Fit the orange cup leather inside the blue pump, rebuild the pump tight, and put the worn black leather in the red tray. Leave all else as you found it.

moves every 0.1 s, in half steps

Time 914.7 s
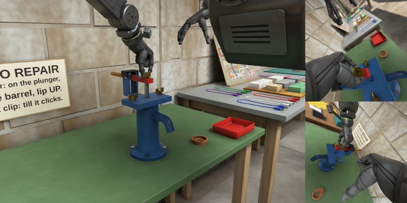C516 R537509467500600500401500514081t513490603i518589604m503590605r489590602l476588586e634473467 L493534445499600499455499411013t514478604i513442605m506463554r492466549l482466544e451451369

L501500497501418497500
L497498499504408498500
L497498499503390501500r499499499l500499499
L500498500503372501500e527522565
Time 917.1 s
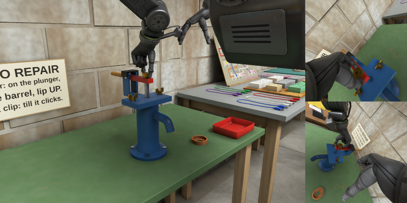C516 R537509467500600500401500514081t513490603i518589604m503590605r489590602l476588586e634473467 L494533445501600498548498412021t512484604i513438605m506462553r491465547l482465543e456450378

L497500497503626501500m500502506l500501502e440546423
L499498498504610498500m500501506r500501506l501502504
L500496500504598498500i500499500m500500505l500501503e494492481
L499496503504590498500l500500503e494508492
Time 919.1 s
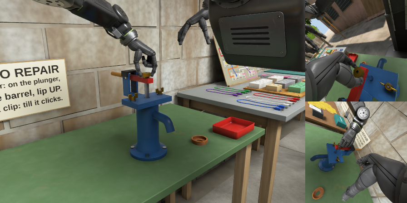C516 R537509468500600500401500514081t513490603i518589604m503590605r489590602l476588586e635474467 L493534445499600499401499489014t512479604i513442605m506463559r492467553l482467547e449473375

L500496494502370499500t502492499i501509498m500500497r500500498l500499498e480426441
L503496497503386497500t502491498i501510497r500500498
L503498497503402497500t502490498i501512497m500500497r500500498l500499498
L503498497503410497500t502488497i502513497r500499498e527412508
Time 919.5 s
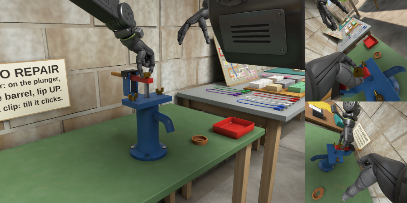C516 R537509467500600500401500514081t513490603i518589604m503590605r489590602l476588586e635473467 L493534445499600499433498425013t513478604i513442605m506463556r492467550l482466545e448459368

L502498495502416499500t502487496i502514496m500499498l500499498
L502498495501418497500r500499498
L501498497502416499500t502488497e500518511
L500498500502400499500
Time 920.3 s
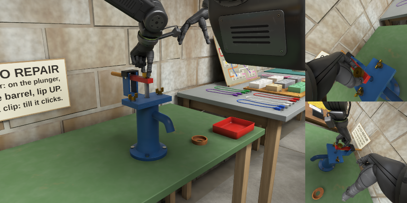C516 R537509467500600500401500514081t513490603i518589604m503590605r489590602l476588586e634473467 L493533445501600500553499415014t512479604i513443605m506462553r492465547l482465543e454456379

L502498499499360503500e628422607
L502496499500394504500e608438579
Lt503488497i501511497r500499500
L498496496501476502500t501495499i500504499
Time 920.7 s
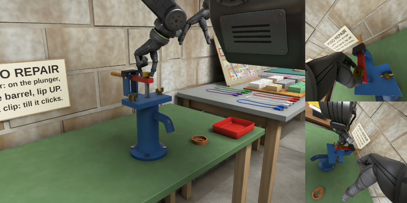C516 R538509468500600500401500514081t513490603i518589604m503590605r489590602l476588586e634473467 L494533445500600500593500464014t512479604i513443605m506462553r492464547l482465543e472446393

Lt500501500i501500500r500501500
L498498494500498500500t500501500i500499500r500501500
L501498497498504501500t500502500i500498500
L502500499498540501500i500498500
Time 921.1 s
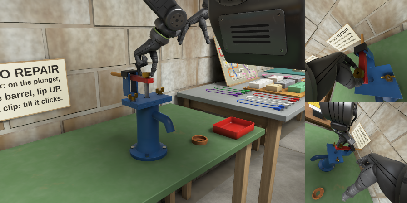C516 R537509467500600500401500514081t513490603i518589604m503590605r489590602l476588586e635473467 L493533445500600501594500467017t511481604i513442605m506462553r492465547l482465543e472445393

L499500498500584500500t500503500i500497500e460488456
L498500496500620500500i500498500e420514427
L500498494499636498500t500502500e393544403
L499498492500640500500m500500501r500500501l500500501e395558396
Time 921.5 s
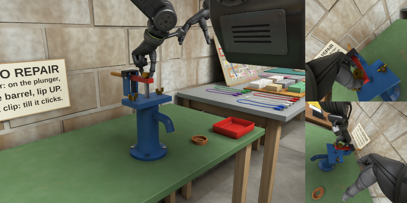C516 R537509468500600500401500514081t513490603i518589604m503590605r489590602l476588586e634473467 L494533445500600499560499420021t511484604i513439605m506462553r492465547l482465543e462447383

L498498494502640499500t501501500i500499500m500501504l500502502e414556401
L498498496504628498500i500498500m500500505r500501505l501503503e439544419
L499498498504610498500m500500505r500501503l500501503
L502498499504596498500m499500505r500501506l500500502e491494478
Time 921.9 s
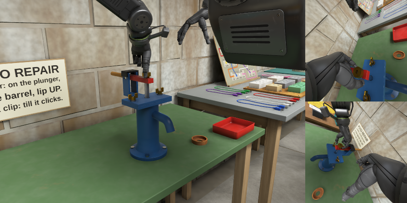C516 R537509467500600500401500514081t513490603i518589604m503590605r489590602l476588586e635473467 L493534444500600498489498401022t512485604i513437605m506463558r492466551l482467546e450454369

L500496500504588498500l500500502e496498491
L499494503504584498500m500500503
L499496503502582499500l501501502
L500498500502588499500r500500501l500500501
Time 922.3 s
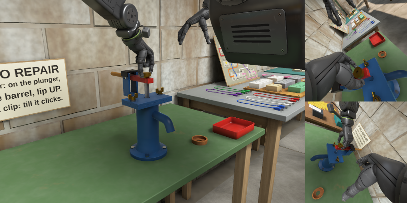C516 R537509468500600500401500514081t513490603i518589604m503590605r489590602l476588586e635473467 L493533445499600499442499418022t512485604i513437605m505463562r492467555l482467548e448457367

L500500496501606497500l500500502
L500498496501624497500e509584544
L503498497501636497500
L506496498501632497500t501497500i500502500
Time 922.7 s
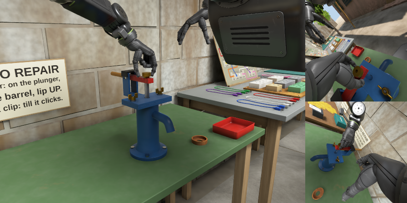C516 R537509467500600500401500514081t513490603i518589604m503590605r489590602l476588586e634474467 L493533445499600500404499472023t512485604i513436605m505463563r492467555l482467550e448472373

L506496498501592497500t501495500i500504500
L503498497499548498500
Lt500496500i500504500
Lt500499500i500502500
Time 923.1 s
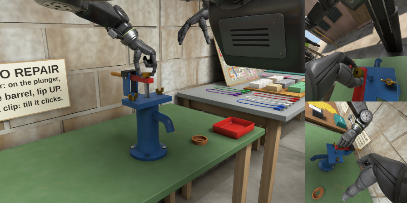C516 R537509468500600500401500514081t513490603i518589604m503590605r489590602l476588586e634474467 L493533445501600500401501512016t513480604i513440605m506463563r492467555l482467550e452476380

Lt500497499i500504499m500500499
Lt500492498i501509498m500500497r500500498l500500498
Lt501487497i502514497l501500498
Lm500500497r500500497
L501498497501470502500t501487497i502514497m500500497l501499498
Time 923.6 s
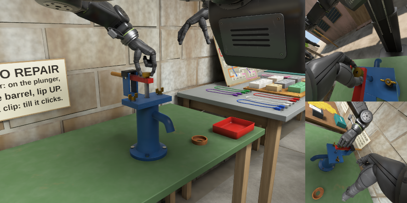C516 R537509468500600500401500514081t513490603i518589604m503590605r489590602l476588586e634474467 L493533445500600499401500512013t513478604i513442605m506463559r492467553l483467548e452476380

L499498498501426502500r500500498
L499498498500386500500m500500497r500500498l500500498e462470429
L498500496502366499500r500500498l500500498
L500498496502372499500e483424442
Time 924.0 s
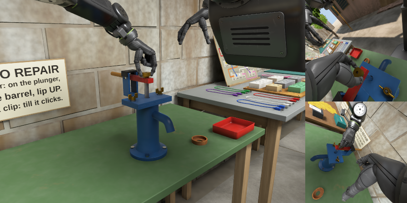C516 R537509467500600500401500514081t513490603i518589604m503590605r489590602l476588586e635474467 L493533445499600499409498459013t513478604i514442605m506463556r492467551l482467546e447471371

L501498497503390497500m500500498r500500498l500500498
L502498499503406497500e522398495
L501500497501414497500e529410508
L504500494499414498500m500499498r499499499l500499499e516458507
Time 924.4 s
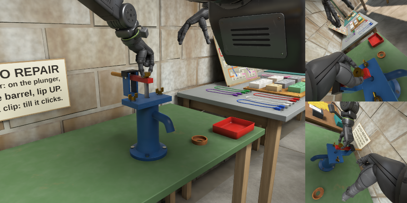C516 R537509467500600500401500514081t513490603i518589604m503590605r489590602l476588586e634474467 L493533445500600500449499414013t513478604i514443605m506463554r492467549l482467544e449456367

L502500495499412498500e496514500
L499498498502404499500
L496498502503388501500e506534534
L498498501503372501500t503487497r500499499l500499499
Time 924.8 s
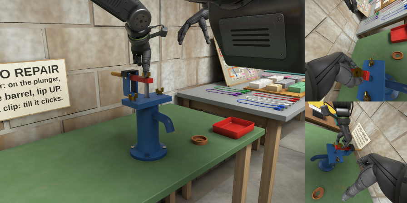C516 R537509467500600500401500514081t513490603i518589604m503590605r489590602l476588586e634474467 L494533445501600499501499400013t512478604i514442605m506462552r491466548l482466543e449458369

L500498500503362501500e548494586
L502500499501358502500e583454607
L502500499501358502500e618422614
L499498498500368504500e631418602
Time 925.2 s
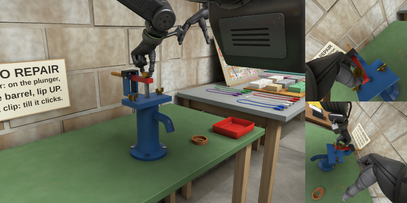C516 R537509467500600500401500514081t513490603i518589604m503590605r489590602l476588586e634474467 L494533445502600500573499432013t513478604i514443605m506462552r492465547l482465543e460453384

L499498498500408504500
Lt501490498i500509498r500499500e553474534
Lt500497499i500503499
Lt500501500i500499500r500501500
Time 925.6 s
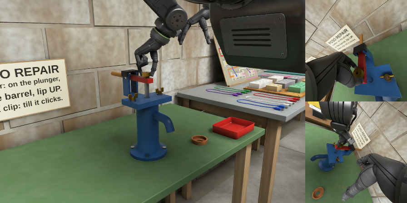C516 R537509468500600500401500514081t513490603i518589604m503590605r489590602l476588586e634474467 L494533445500600500594500465014t513479604i513443605m506462552r492464547l482465543e472446392

Lt501501500i501499500r500501500
L500498496500512500500t501501500i501498500
L499498498500552500500t500502500i500497500
L498500496500596500500t500504500i500495500m500501502r500500501l500500501
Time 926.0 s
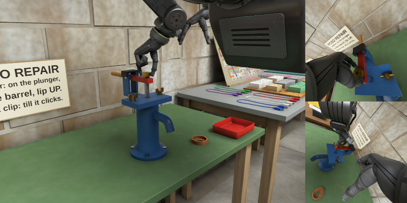C516 R537509468500600500401500514081t513490603i518589604m503590605r489590602l476588586e634474467 L494533445500600500590500457018t513481604i514440605m506462552r492465547l482465542e471445391

L500500494500626500500i499496500m500501505r500502502l500501503e407526417
L500498494500638500500m500502506r500501505l501502505e395548403
L500498494502640499500m500501506l500501503e399564397
L498498496502638499500m500500505r500500503l501502503e420556405
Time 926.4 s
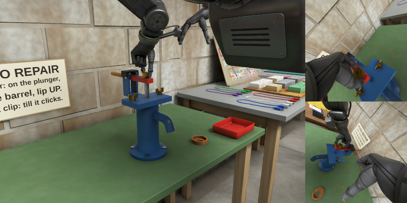C516 R537509467500600500401500514081t513490603i518589604m503590605r489590602l476588586e634474467 L494533445500600499536499407022t513485604i513437605m506464559r492467552l482466547e456451377

L498498496502624499500r500500502l500501502e447542429
L499498498504608498500r500500502l500501502
L500498500503594497500e490504480
L499496503504588498500r500500501l500500501
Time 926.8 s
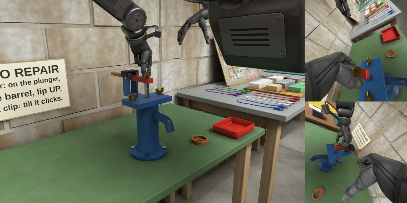C516 R537509467500600500401500514081t513490603i518589604m503590605r489590602l476588586e634474467 L494533444499600498469498405022t513485604i513437605m506463562r492467554l482468549e449455367

L499496503504588498500r500500501
L501498502502592499500
L501498497501606497500
L501498497501622497500e505592543
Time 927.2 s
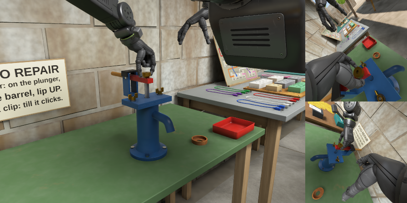C516 R537509467500600500401500514081t513490603i518589604m503590605r489590602l476588586e634474467 L493533445499600499425498434022t513485604i513437605m506463562r492467555l482468550e446466367

L503498497500636496500
Re500498500 L506498498501638497500t500498500i500501500e542548586
L506498498501606497500t500495500i500505500
hold
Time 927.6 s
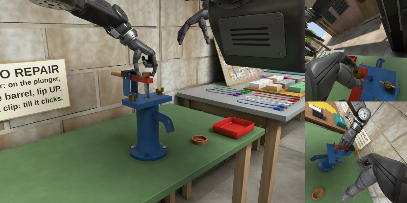C516 R537509468500600500401500514081t513490603i518589604m503590605r489590602l476588586e635474467 L493533445500600500400500503020t513483604i513438605m506463562r492467555l482468550e451476379

Lt500495500i500504500
Lt500498500
L498498496500500500500t500493498i501507498m500500499r500499499l501499499
L498500496500496500500t501488497i502513497m500500497r500500498l501500498
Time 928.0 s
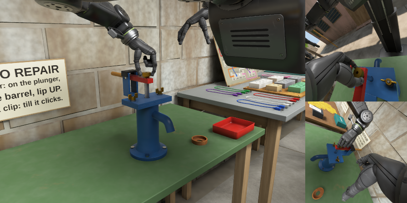C516 R537509467500600500401500514081t513490603i518589604m503590605r489590602l476588586e635474467 L494533445500600500401500513015t513480604i513440605m506463562r492467555l482467549e452476381

L499500498500460500500t501487496i501514496r500500497l501500498
L499498498501416502500t501486496i501515496m500500497l500500498e468480444
L498498496501380502500m500500497r500500498l500500498
L498498496500366500500t501487497r500500498l500500498e470438428
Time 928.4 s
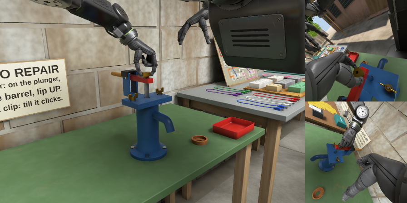C516 R537509468500600500401500514081t513490603i518589604m503590605r489590602l476588586e635474467 L493533445499600499403498475013t513478604i512442605m506463558r492467552l482467547e448474373

L500498496501374497500m500500497r500500498
L501498497503390497500r500500498l500499498
L503498497504406498500
L502498495502412499500m500499498r500499498l500499498e525424507
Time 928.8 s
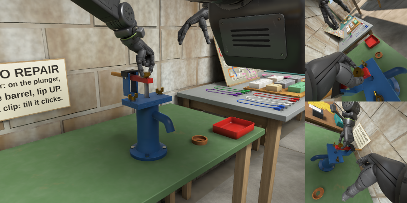C516 R537509467500600500401500514081t513490603i518589604m503590605r489590602l476588586e635474467 L493533445499600499441499419013t513478604i512442605m506463555r492467549l482466544e448459367

L504498494499414498500e508478503
L503498497501410497500
L500498500502400499500
L498498501504384500500m500500499r499499499l500499499
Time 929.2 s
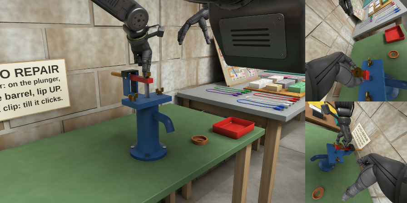C516 R537509468500600500401500514081t513490603i518589604m503590605r489590602l476588586e634474467 L494533445500600498490498401014t513478604i512442605m506462553r492466548l482466543e448458368

L500498500503370501500e531516570
L502498499503360501500e558482593
L502498499501358502500e593442611
L500498500501358502500r500499500e624418613
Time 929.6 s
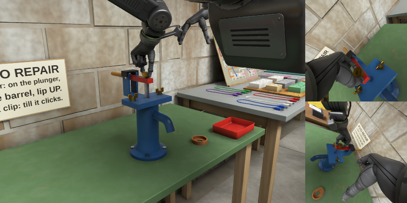C516 R537509467500600500401500514081t513490603i518589604m503590605r489590602l476588586e634473467 L494533445502600499562499422014t513478604i512442605m506462552r491465547l482465542e456456381

L499496498500378504500e624420592
L499496498500422504500e591444558
Lt500492498i501508498
Lt500499500i500501500
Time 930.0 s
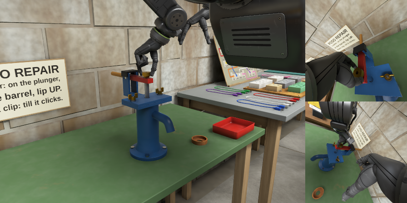C516 R537509468500600500401500514081t513490603i518589604m503590605r489590602l476588586e634473467 L494533445500600500594500465014t513479604i512442605m506462552r491464547l482465542e472445392

Lt500501500i500499500
Lt501501500i500498500
Lt501501500i500498500
Lt500502500i500497500
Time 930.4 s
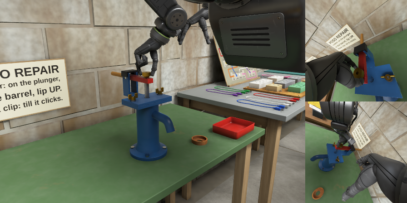C516 R537509468500600500401500514081t513490603i518589604m503590605r489590602l476588586e635473467 L494533445500600500594500466018t513482604i512440605m506462552r491464547l482465542e473445393

Li500498500
hold
Lt500502500i500499500m500501504r500502502l501502502
Lm500501505r500503503l500502505
Lm500500506r500501505l500501503
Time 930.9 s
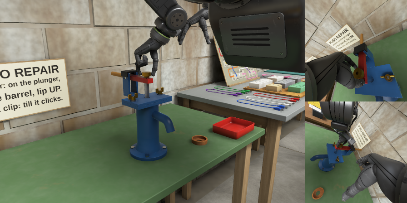C516 R537509468500600500401500514081t513490603i518589604m503590605r489590602l476588586e635473467 L494533445500600500594500466021t513484604i512438605m506463554r492466548l482466544e473445393

L498500494i500499500m500500505r500500504l500499504
Lm499500505l501500503
Lr500500502l501501503
Lm500500502r500500502
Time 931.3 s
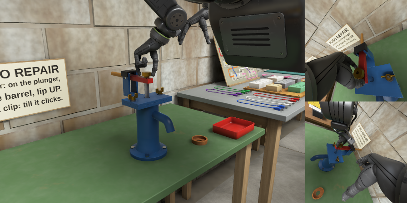C516 R537509468500600500401500514081t513490603i518589604m503590605r489590602l476588586e635473467 L493533445500600500594500466022t513484604i512436605m505463562r492466554l482467549e473445392

L501498497
Lr500500501l500500501
L501498497502504499500r500500501
L499500498502542499500e485490478
L498500496500586500500
